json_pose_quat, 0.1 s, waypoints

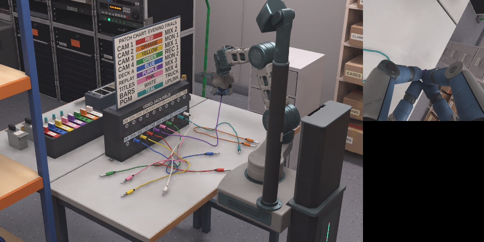R 552 -387 1021, 34 -47 -81, -23 -88 41, 6, tips 0 -15 155, 9 0 153, 0 9 153, -14 0 156. Base. Camera -863 1605 2016, 58 -69 -43, -77 -64 0
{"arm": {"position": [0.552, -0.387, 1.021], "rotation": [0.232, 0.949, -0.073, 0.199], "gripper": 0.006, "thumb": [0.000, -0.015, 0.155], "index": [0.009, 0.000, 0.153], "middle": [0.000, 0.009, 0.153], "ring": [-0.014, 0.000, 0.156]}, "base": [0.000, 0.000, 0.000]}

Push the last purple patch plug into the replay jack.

{"arm": {"position": [0.551, -0.344, 1.048], "rotation": [0.215, 0.953, -0.006, 0.212], "gripper": 0.000, "thumb": [0.000, 0.004, 0.144], "index": [-0.013, 0.000, 0.137], "middle": [0.000, -0.014, 0.137], "ring": [0.015, 0.000, 0.136]}}
